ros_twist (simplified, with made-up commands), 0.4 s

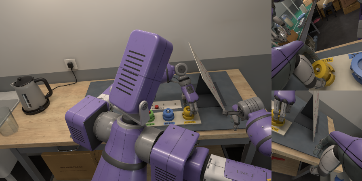R 441 -303 124, 1 0 -100, 96 29 1, 32, tips 15 24 125, 24 70 125, 6 70 126, -10 40 66. L 499 -64 73, 1 -1 -100, 57 82 0, 49, tips 16 -15 124, 23 -79 125, 6 -79 125, -11 -43 56. Base. Camera -308 -353 855, 63 50 -59, 54 -83 -12

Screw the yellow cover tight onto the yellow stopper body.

right_twist: {linear: {x: 0.000, y: 0.000, z: 0.000}, angular: {x: 0.00, y: 0.00, z: 0.00}}
right_gripper: {position: 0.032}
right_thumb: {thumb_x: 0.000, thumb_y: 0.000, thumb_z: 0.000}
right_index: {index_x: 0.000, index_y: 0.000, index_z: 0.000}
right_middle: {middle_x: 0.000, middle_y: 0.000, middle_z: 0.000}
right_ring: {ring_x: 0.000, ring_y: 0.000, ring_z: 0.000}
left_twist: {linear: {x: -0.003, y: 0.001, z: 0.001}, angular: {x: 0.01, y: 0.00, z: 0.89}}
left_gripper: {position: 0.056}
left_thumb: {thumb_x: 0.000, thumb_y: 0.011, thumb_z: 0.000}
left_index: {index_x: 0.001, index_y: -0.009, index_z: 0.000}
left_middle: {middle_x: 0.000, middle_y: -0.010, middle_z: 0.000}
left_ring: {ring_x: 0.000, ring_y: 0.000, ring_z: 0.000}
cmd_vel: {linear: {x: 0.000, y: 0.000}, angular: {z: 0.000}}
